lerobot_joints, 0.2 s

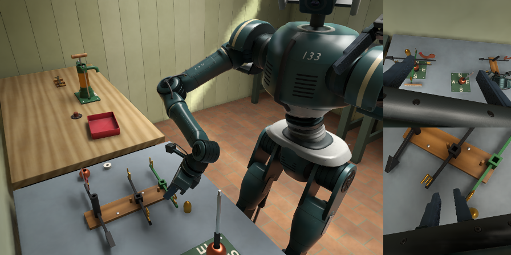R joints 64 20 -94 95 -141 101 130, 465 -120 113, 34 -42 -84, -78 -62 0, 24. L joints 32 110 18 124 -68 73 27, 363 316 603, 76 -16 -63, -23 -97 -4, 110. Torso joints 444. Base. Camera 830 498 761, -51 -70 -50, -81 59 0
{"right_j1.pos": 64.3, "right_j2.pos": 19.9, "right_j3.pos": -94.3, "right_j4.pos": 95.3, "right_j5.pos": -140.9, "right_j6.pos": 101.3, "right_j7.pos": 130.0, "right_grip.pos": 22, "left_j1.pos": 31.9, "left_j2.pos": 109.9, "left_j3.pos": 17.8, "left_j4.pos": 124.1, "left_j5.pos": -67.8, "left_j6.pos": 72.7, "left_j7.pos": 26.7, "left_grip.pos": 100, "t1.pos": 444.5, "forward.pos": 0.0, "left.pos": 0.0, "turn_left.pos": 0.0}

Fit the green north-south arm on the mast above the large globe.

{"right_j1.pos": 66.7, "right_j2.pos": 20.9, "right_j3.pos": -95.4, "right_j4.pos": 93.6, "right_j5.pos": -131.7, "right_j6.pos": 103.5, "right_j7.pos": 143.5, "right_grip.pos": 22, "left_j1.pos": 31.7, "left_j2.pos": 110.2, "left_j3.pos": 18.1, "left_j4.pos": 123.9, "left_j5.pos": -67.6, "left_j6.pos": 72.6, "left_j7.pos": 26.6, "left_grip.pos": 100, "t1.pos": 443.3, "forward.pos": 0.0, "left.pos": 0.0, "turn_left.pos": 0.0}
